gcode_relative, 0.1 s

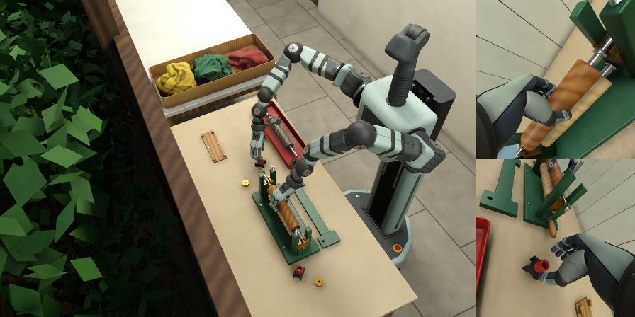R 492 -270 84, -5 6 -100, 66 75 1, 45, tips 12 10 104, 18 68 106, 4 68 105, -11 68 103. L 539 28 122, 1 9 -100, -100 1 -1, 39, tips 13 -15 105, 18 -66 106, 3 -67 106, -10 -67 103. Base. Camera 914 783 1487, -18 -60 -78, -92 39 -9

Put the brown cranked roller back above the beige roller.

T1 G91 G1 X0.0 Y0.0 Z0.0 A0.0 B0.0 C0.0 S45.5
T2 G91 G1 X0.1 Y0.0 Z0.7 A0.0 B0.0 C0.0 S39.7
